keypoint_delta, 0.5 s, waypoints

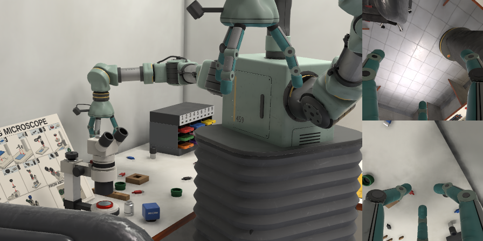R -281 512 2033, 0 100 -1, 14 1 99, 47, tips 0 -32 147, 27 16 146, -28 16 147. L 114 131 954, 1 100 0, -50 0 87, 142, tips 0 82 147, 71 -41 147, -71 -41 147. Base. Camera 638, 0 21 98, 100 -2 0

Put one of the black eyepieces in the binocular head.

R511535585508501496490500507t500500500i500500500m500500500 L500500500
